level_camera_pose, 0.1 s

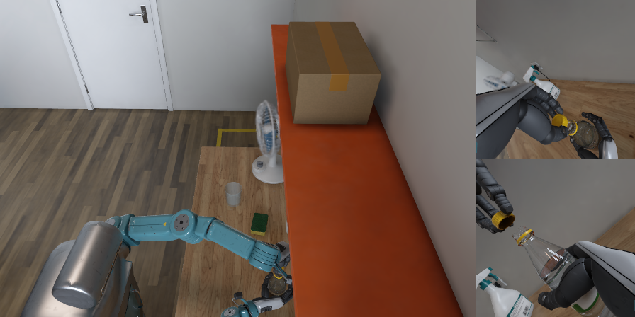R 145 1214 658, 37 0 93, 93 0 -37, 57, tips 15 11 124, 21 82 126, 4 83 125. L 133 1075 629, 0 100 0, -53 0 -85, 24, tips 15 -25 124, 24 -62 125, 6 -65 125. Camera 1324, 0 68 73, 100 1 0
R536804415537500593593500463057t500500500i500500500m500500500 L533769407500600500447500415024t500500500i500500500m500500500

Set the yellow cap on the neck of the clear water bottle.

R536804415537500593593500463036t500511500i500488500m500488500 L533769407500600500447500415009t500490498i499503499m500507498
